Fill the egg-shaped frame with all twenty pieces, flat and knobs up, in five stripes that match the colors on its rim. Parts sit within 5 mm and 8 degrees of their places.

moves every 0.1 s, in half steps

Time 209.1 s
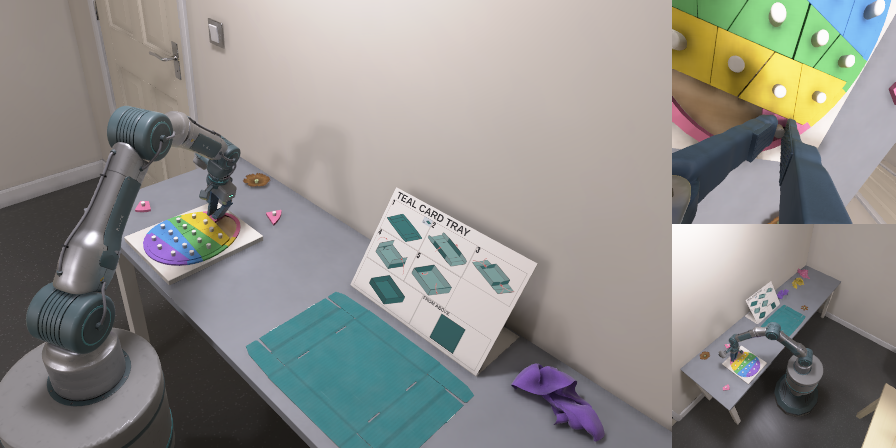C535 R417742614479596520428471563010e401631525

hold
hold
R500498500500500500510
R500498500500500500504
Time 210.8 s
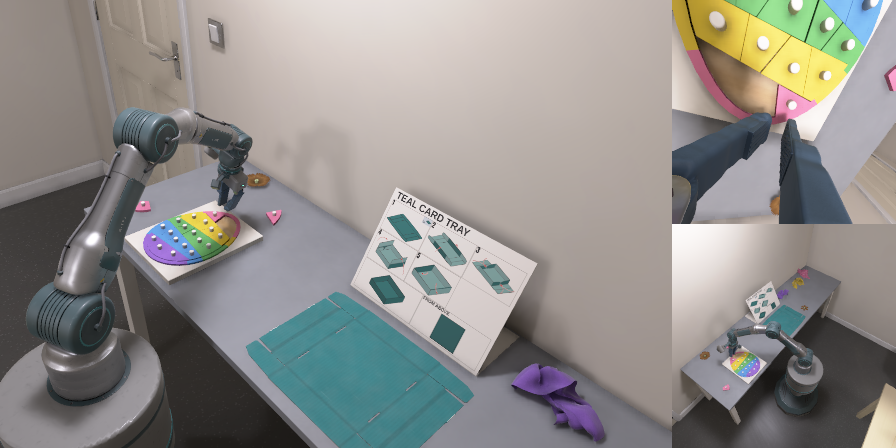C535 R429734617478595520428470563017e406633525

R629514528501498503500
R629522528
R609528523502500501500
R582526517504500500500
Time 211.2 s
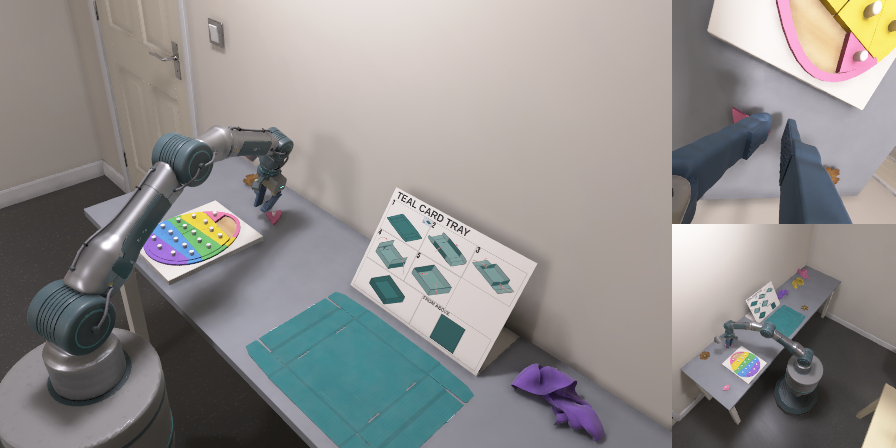C535 R456739622476595520428469562017e422651532

R549516512
R524508507
R506502501
R501498498
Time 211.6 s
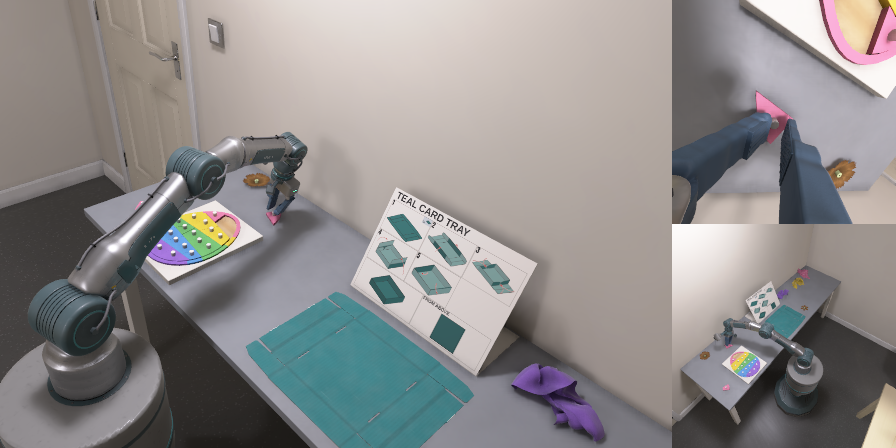C535 R463742624476595521428468561017e426659533

R498496499500500500500
hold
hold
hold
hold
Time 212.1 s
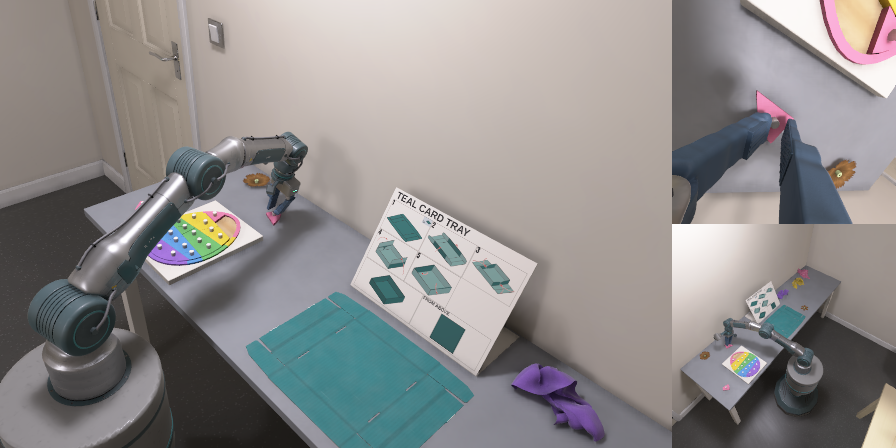C535 R463742624476595521428468561017e426659533

R497498498
hold
hold
R497496498
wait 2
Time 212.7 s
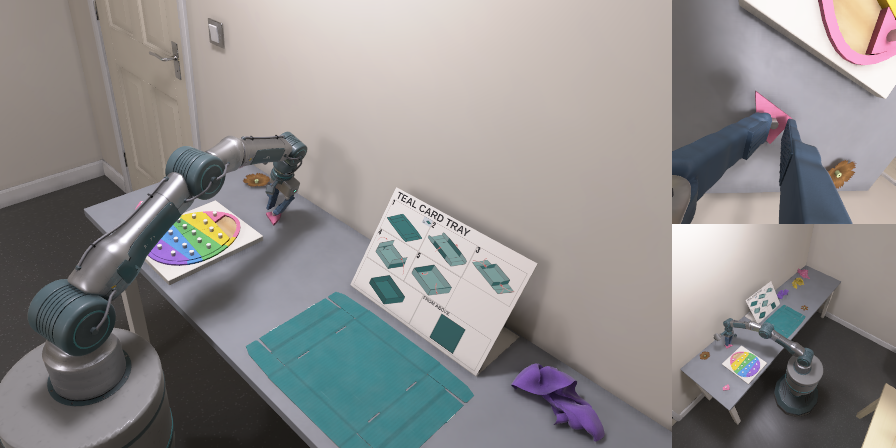C535 R463742624476595521428468561017e426659533

R498510499
R497520498
R497524498
R498516499
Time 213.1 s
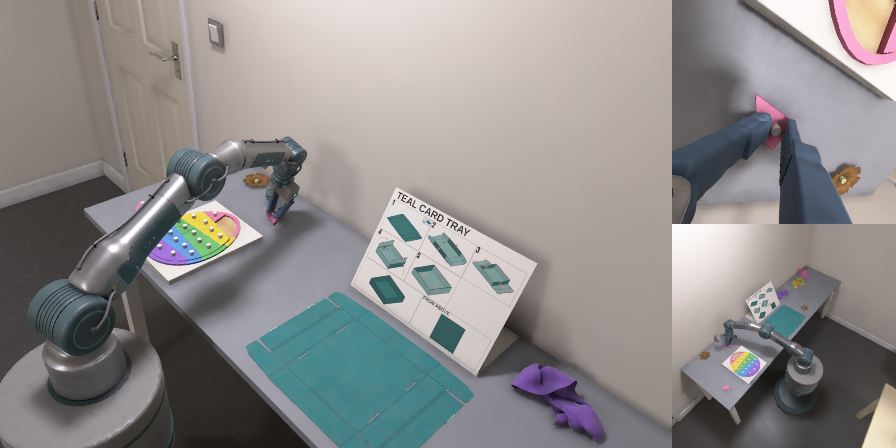C535 R463746624476595521428468561017e426660534

R498510499
hold
hold
R499498497500500500490
hold
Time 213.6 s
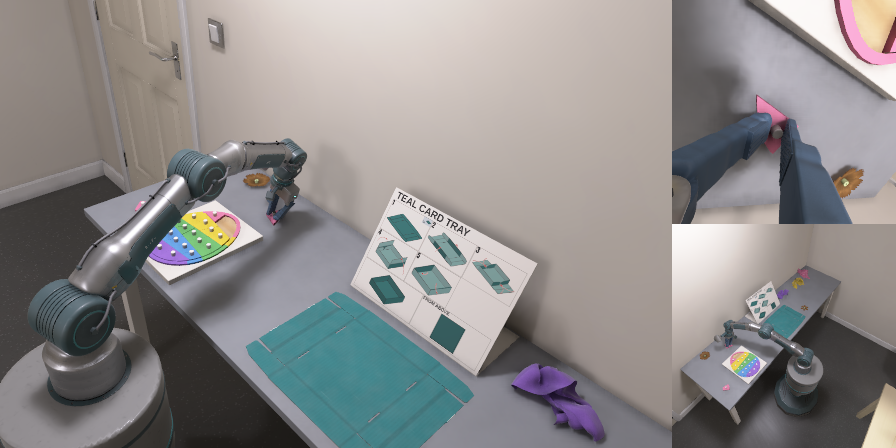C535 R463748624476595521428468561013e426661534

hold
hold
hold
hold
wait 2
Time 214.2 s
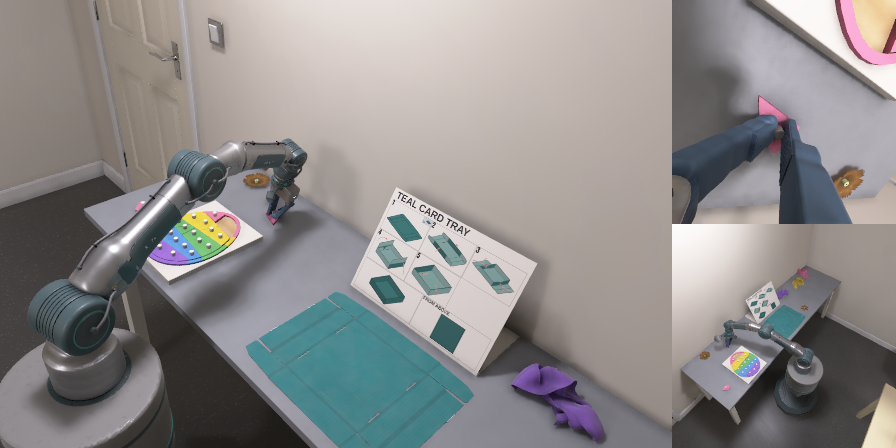C535 R463747624476595521428468561011e427661534

R497482498
R497468498
R495456497501500498492
R492454493500498500500
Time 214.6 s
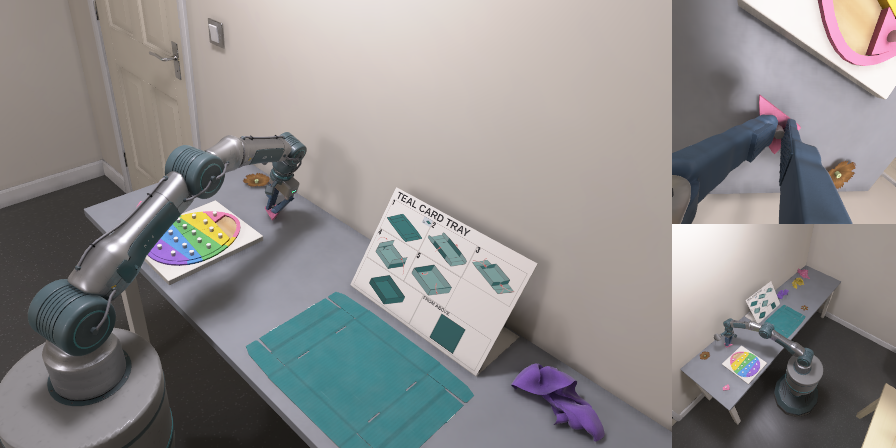C535 R462741624477595522428468561010e426658533

R478454483500496500500
R459460467498492499500
R436472447498488499500
R417486432498486499500
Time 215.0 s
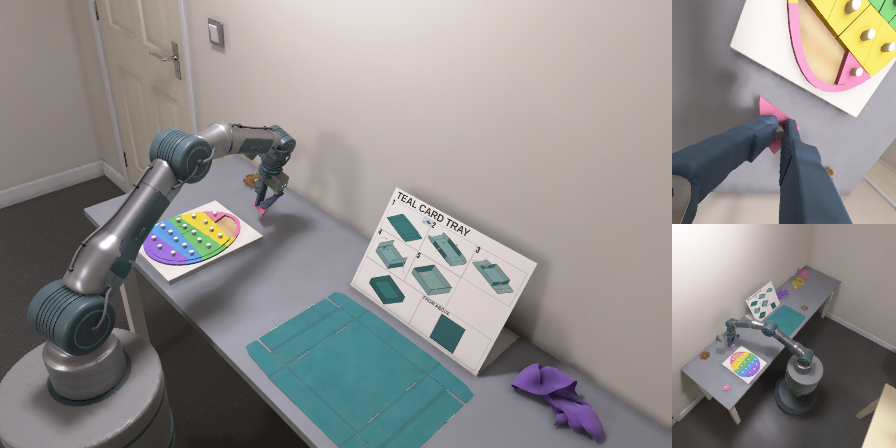C535 R452734616476595520424469556010e420645528

R406494423498484499500
R406498423497482501500
R419502433497484501500
R438504448497488501500
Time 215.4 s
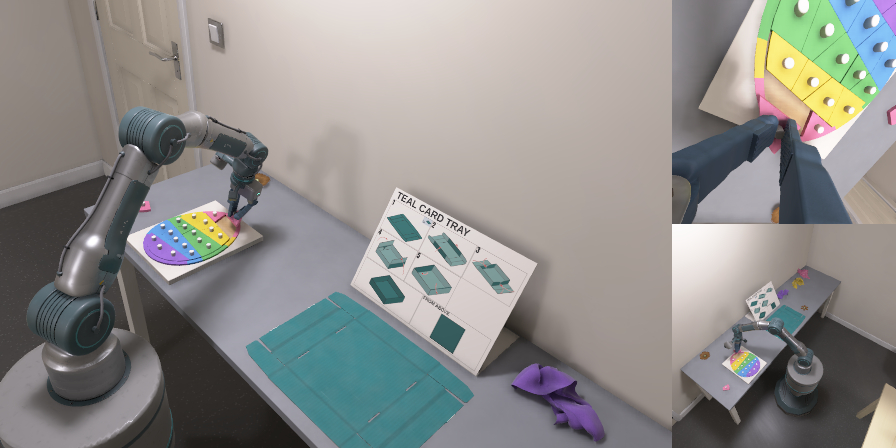C535 R433735601474595516417470547010e410628518

R461504468
R481504485497496501500
R492502493
R498498496
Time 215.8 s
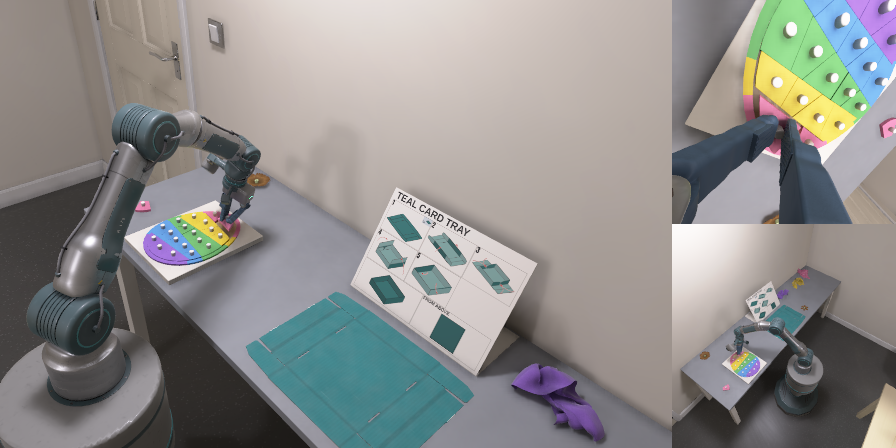C535 R429736598473595514416470545010e407626517

hold
hold
hold
hold
hold
R501498498
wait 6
R498506503
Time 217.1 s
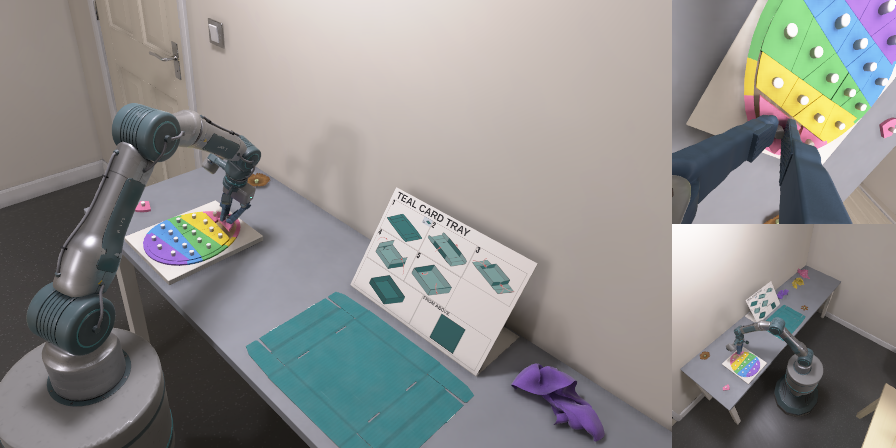C535 R430736598473595514416470546010e407626517

R496516507
R497518505
R499510502501500498500
R499502497
